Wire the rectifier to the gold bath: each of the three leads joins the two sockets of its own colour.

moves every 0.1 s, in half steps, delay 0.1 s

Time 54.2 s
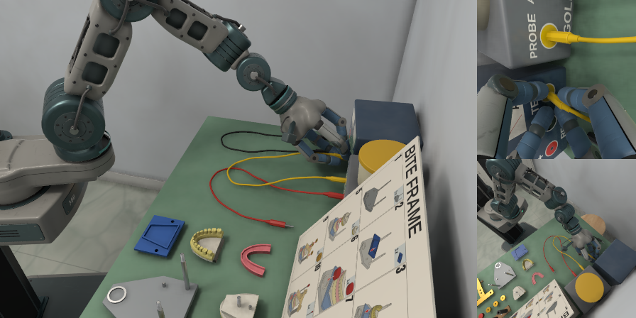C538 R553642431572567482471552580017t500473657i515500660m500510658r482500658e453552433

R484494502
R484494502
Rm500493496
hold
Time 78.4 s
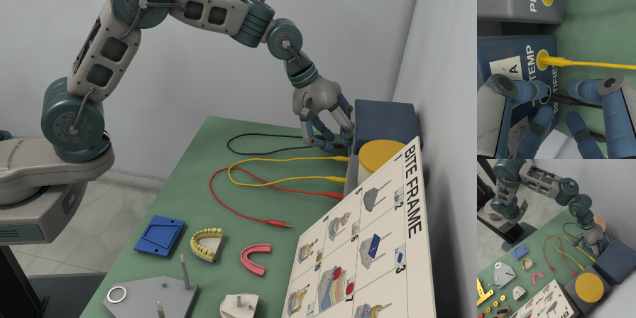C538 R555639442550586489456536582039t500472658i530500658m500530658r482500658e457556435

R470514507490496460500
R478516505491496463500
R489512502495498478500
R496504502498500492500
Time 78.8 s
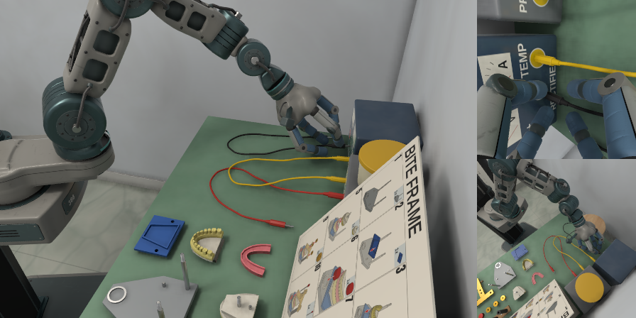C538 R551641443570570486465551579039t500472658i531500658m500530658r482500658e451552437

hold
R500500500500500500500
hold
Ri493500501m500493501
hold
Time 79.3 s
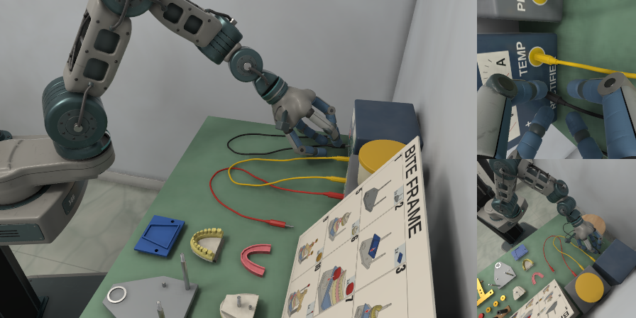C538 R550642443573567486467553578039t500472658i531500658m500530658r482500658e451552438

hold
Ri493500501m500493501
Ri493500501m500493501
Ri493500500m500493500
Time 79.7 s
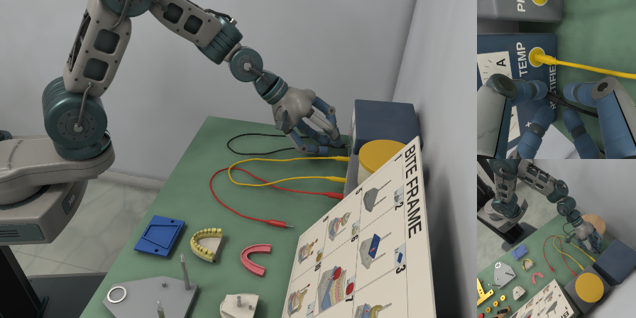C538 R550642443573567486467553578032t500472658i524500659m500523659r482500658e451552438

Ri491500498m500491498
Ri489500497m500489497
Ri490500497m500491497
Ri490500497m500489496
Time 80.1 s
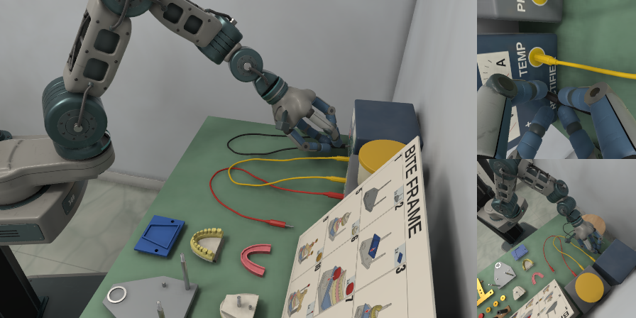C538 R550642443573567486467553578024t500472658i515500659m500515659r482500658e451552438

Ri488500496m500488495
hold
Ri489500495
hold
R504496498
R506494494
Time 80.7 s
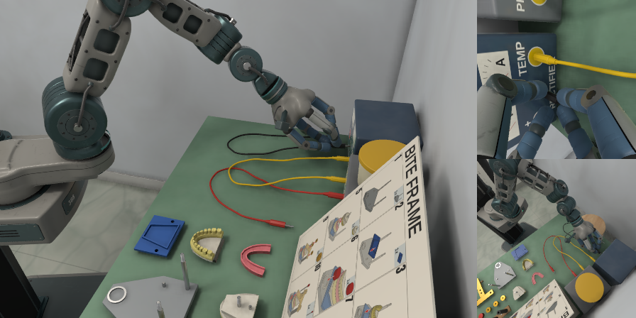C538 R550642443573567486466553578023t500472658i514500660m500514659r482500658e450552438

R510494495
R515498495
R514500497
R515498495
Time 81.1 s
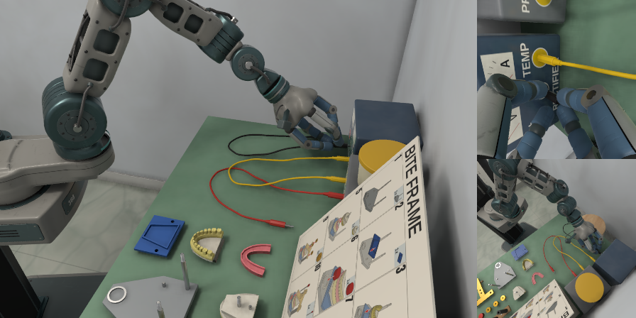C538 R551641443572568486466552578023t500472658i514500660m500514659r482500658e451552438

R518498495
R520498494
R522498492
R522500492
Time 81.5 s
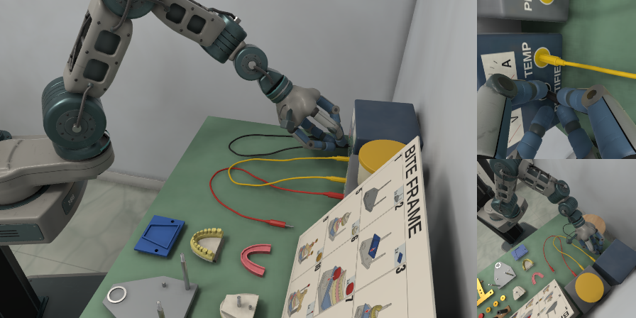C538 R553641443572568486466552578023t500472658i514500660m500514659r482500658e452553437

R523500494
R526502493
R518500495
R501502498
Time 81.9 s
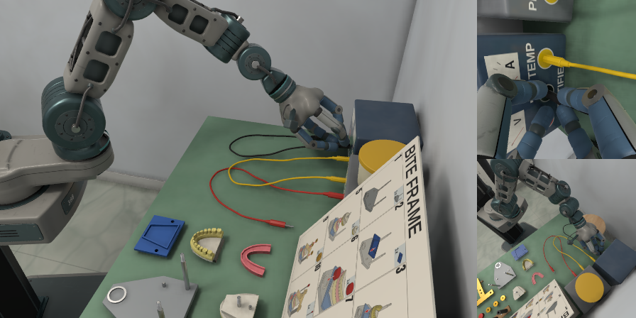C538 R554640442572568486466552578023t500472658i515500660m500513659r482500658e453553437

hold
R501504498500500500500
hold
R504502498
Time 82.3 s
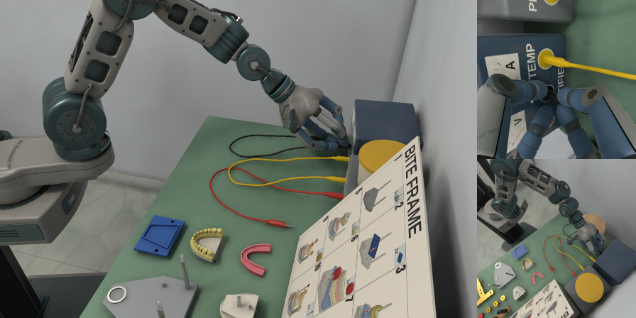C538 R554640442572568486466552578022t500472658i515500660m500513659r482500658e452553437

hold
R503502499499500497500t500506500i509500498m500510498r496500500
Ri510500497m500512498
R502502497i511500496m500513497
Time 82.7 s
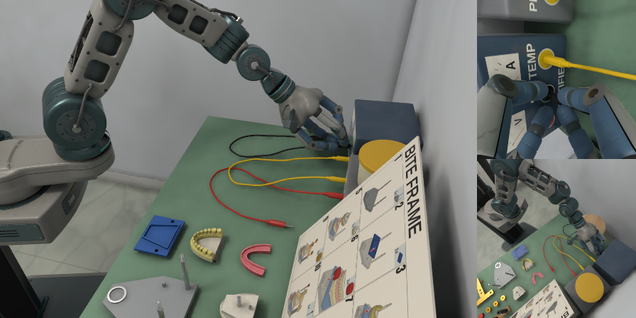C538 R554640442573567486467553578022t500474658i517500659m500516658r481500658e452553437

Ri506500498m500507499
R499498497i500500501m500500501
R500496500m500497501
R499490502
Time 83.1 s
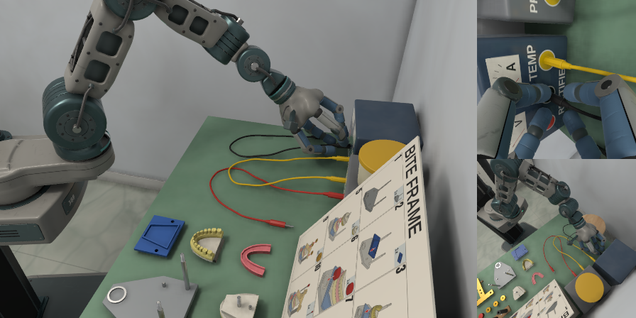C538 R554641442573567486467553578028t500478658i524500657m500524657r478500658e453553437

R496480502501500503500i498500500
R493470507501498506500
R490460515502498511500
R482462536502496518500
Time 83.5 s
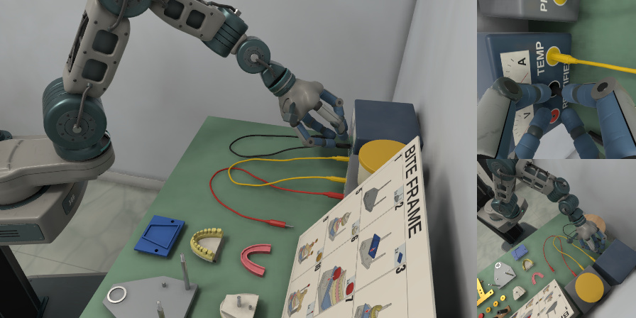C538 R553636443571569487464551578025t500478658i522500657m500522657r478500658e450552436

R472470565503496521500
R467484584503494521500
R468498586503496521500
R475510572504496519500
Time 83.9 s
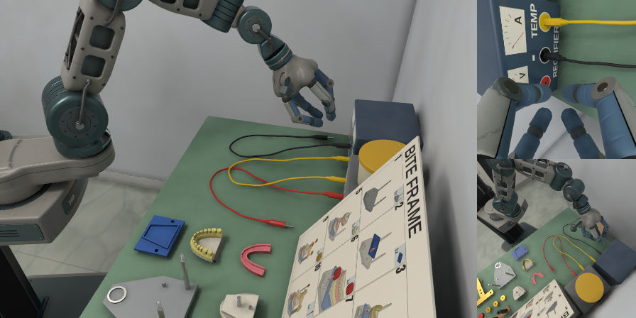C538 R547631457561579491455544578025t500478658i522500657m500522657r478500658e447550439

R481512555504496519500
R488510533503496514500
R495504516
hold
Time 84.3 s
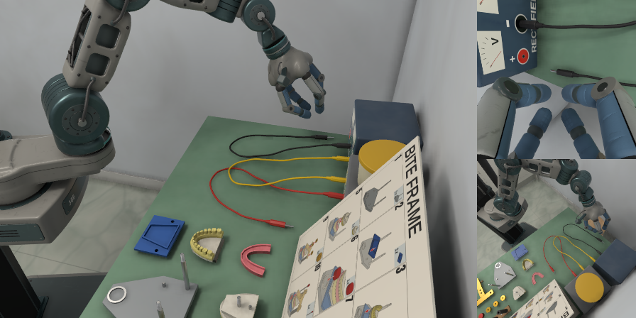C538 R543633467551586494448537577025t500478658i522500657m500522657r478500658e448552445

hold
hold
R515516488t500503499i497500499m500497499r505500498
R528532475501500503500t500507497i491500496m500491496r510500495
R533544471t500503499i496500499m500497499r505500498
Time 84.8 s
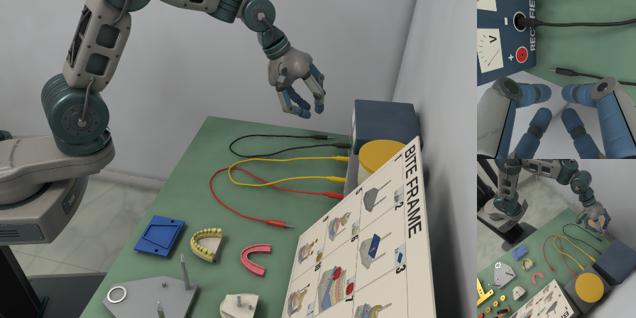C538 R543634467551586494448537577025t500478658i522500657m500522657r479500658e449553445

R527546477t500505498i492500497m500492497r508500497
R515542488t500497501i503500502m500503502r495500502
R506536494i504500502
R501526498t500497502
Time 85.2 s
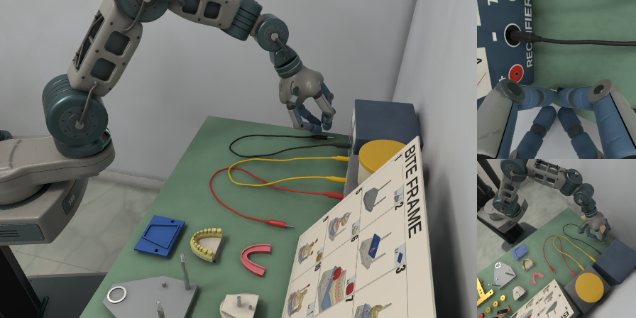C538 R549644462550586494448536577013t500483656i515500655m500515655r487500655e456557444

R500516500
R500510500
R498504499r499500501
R498500499
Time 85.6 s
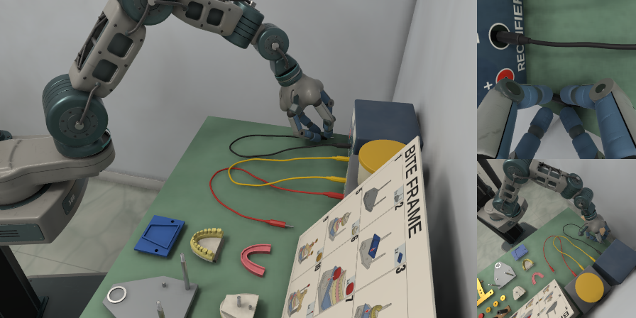C538 R549648462550586494448536577020t500480658i520500657m500519657r480500657e457558444

hold
Rt500491500i493500500m500493500r502500500
hold
hold
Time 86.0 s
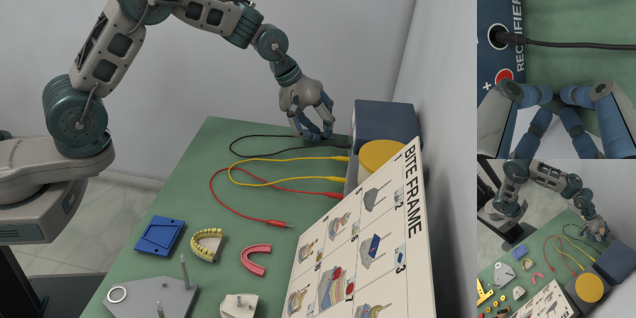C538 R549648462550586494448536577021t500479658i519500657m500519657r480500658e457558444

Ri493500500m500493500
hold
Ri493500500
Ri490500497m500490497
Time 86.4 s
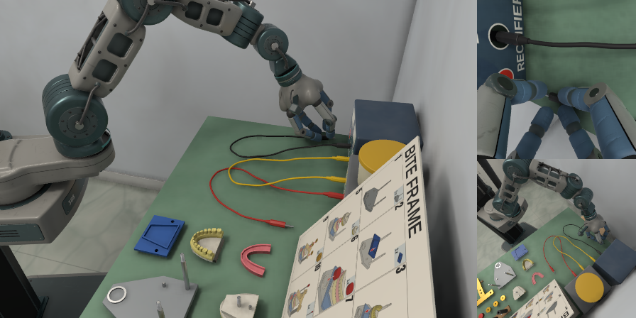C538 R549648462550586494448536577025t500471658i516500660m500515659r482500657e457558444

Ri487500494m500488495
Ri487500493m500486493
hold
Ri498500498m500499498
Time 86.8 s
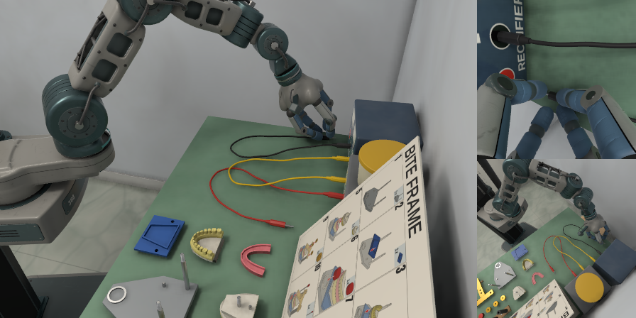C538 R549647462550586494448536577022t500471658i513500659m500512659r482500657e457558444

Ri499500498m500501499
Rm500503499
Ri498500497m500500498
Ri495500497m500498498
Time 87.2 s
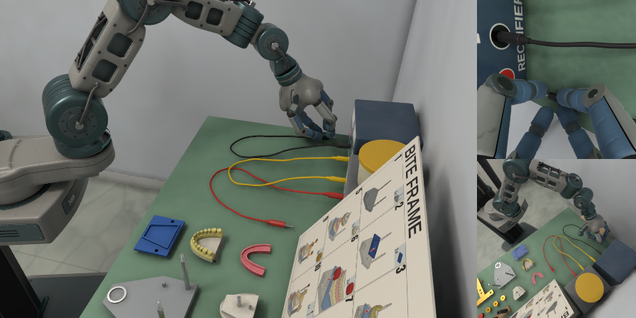C538 R549647462551586494448536577023t500471658i514500658m500514658r482500657e457558444

Ri494500497m500496498
Ri492500497m500493498
Ri491500497m500492498
Ri492500498m500493499
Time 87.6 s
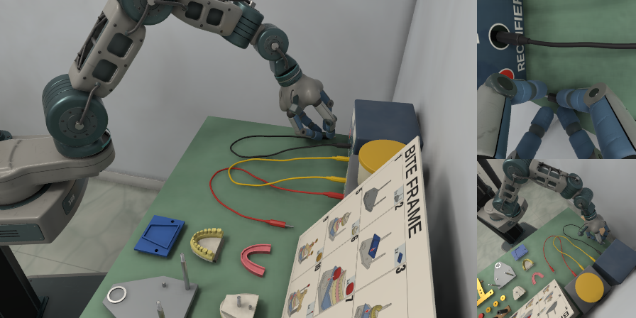C538 R549648462550586494448536577024t500471658i513500657m500514657r482500657e457558444

hold
hold
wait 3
R500502500
R500500500
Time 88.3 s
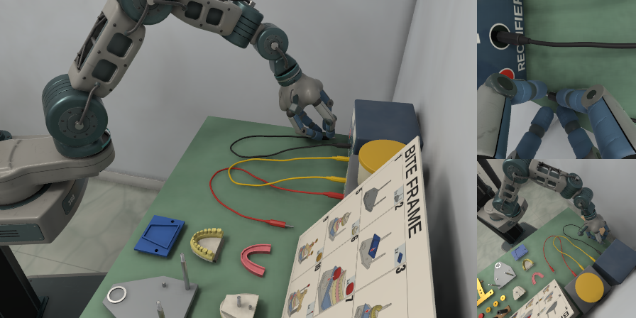C538 R549647462550586494448536577023t500471658i513500659m500513659r482500657e457558444

hold
R500498500
R500496500
hold
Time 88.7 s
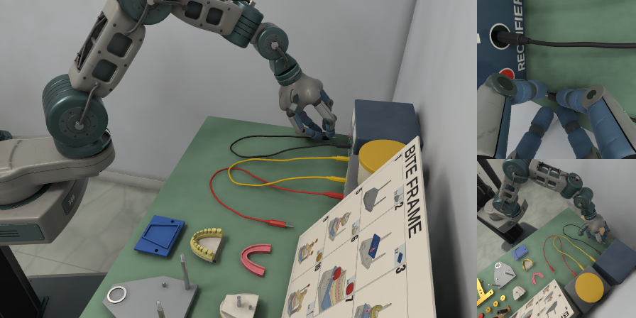C538 R549647462550586494448536577023t500471658i513500659m500513659r482500657e457558444

hold
R503498499
hold
hold
R498492499
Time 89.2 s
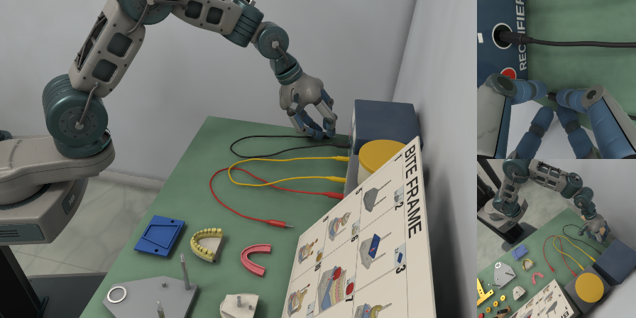C538 R549647462550586494448536577023t500471658i513500659m500513659r482500657e457558444

R498480499
R500468500
R500456500
R497440493499502502500
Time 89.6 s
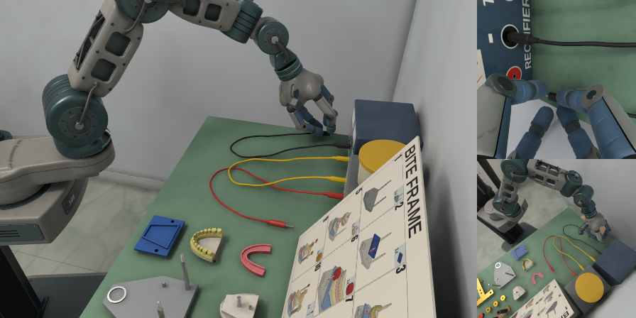C538 R549643462550586494448536577023t500471658i513500659m500513659r482500657e455557443

R494426480
R485436452497504501500
R478456424494506501500
R473478409494508501500
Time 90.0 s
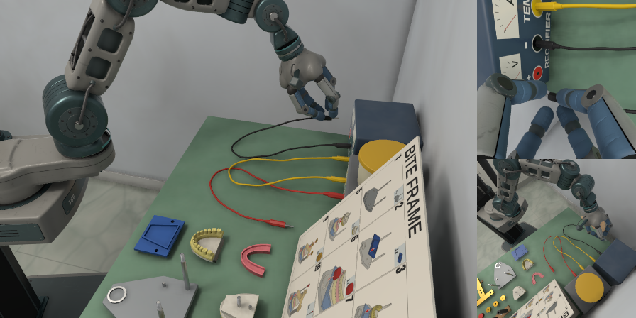C538 R548630457550586492449537578023t500471658i513500659m500513659r482500657e451552440

R473492406496506502500
R471500405496506502500
R471502405494506501500
R471502405494508501500
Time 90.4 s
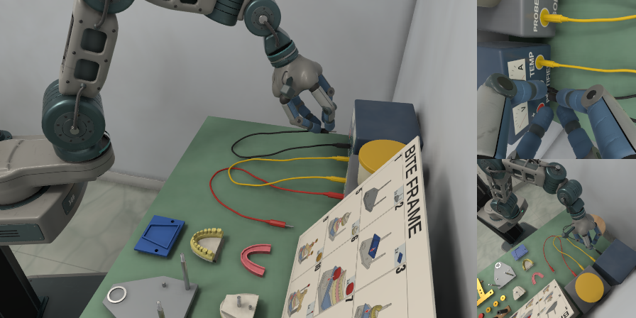C538 R542627437549586487452539579023t500471658i513500659m500513659r482500657e444548430

R471504405494508501500
R472506403494508501500
R471508405494508501500
R471512405494506501500
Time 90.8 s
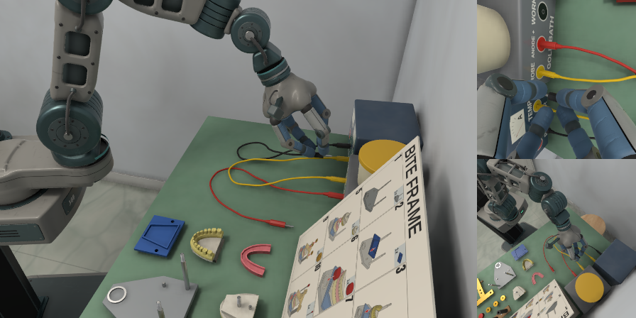C538 R536628417548586481456542580023t500471658i513500659m500513659r482500657e439545422

R472514408494506501500
R477520418494506501500
R482526436496506502500
R488532464
